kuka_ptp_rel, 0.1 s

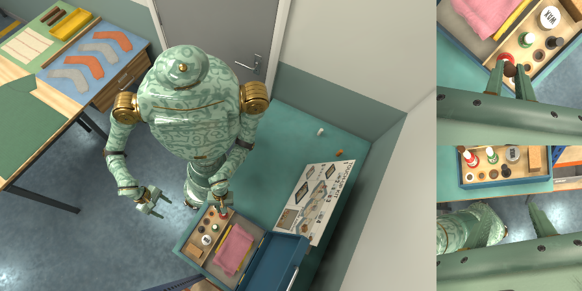R joints 9 34 -16 131 88 -110 16, 365 -167 218, 26 46 -85, 88 -48 0, 60. L joints 5 -2 -31 118 35 -128 68, 372 81 142, 34 -1 -94, -8 -100 -2, 19. Torso joints 447. Base. Camera 598 119 1288, -44 -3 -90, 6 100 -6

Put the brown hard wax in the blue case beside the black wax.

L: PTP_REL {A1 2.34, A2 -1.28, A3 -1.78, A4 -3.40, A5 0.12, A6 1.35, A7 -1.66}
L: GRIP(16.6)
